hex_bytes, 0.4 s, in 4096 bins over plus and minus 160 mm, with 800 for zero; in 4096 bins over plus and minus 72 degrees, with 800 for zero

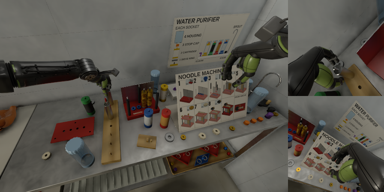R 270 227 310, 0 100 0, -15 0 99, 22, tips 14 29 124, 24 66 126, 6 65 125, -10 41 66, -21 39 59. L -201 444 512, 1 100 0, 1 0 -100, 43, tips 15 -18 125, 23 -76 125, 6 -76 126, -10 -40 66, -22 -40 59. Base. Head 2 43. Camera 1402, 0 69 72, 100 0 0

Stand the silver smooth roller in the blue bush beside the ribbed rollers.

8027FC7FE800800800C618008008008008008008008008008008008008008008007FA8088A37FE7FF7F98C9800800800800800800800800800800800800800800800800800800800800
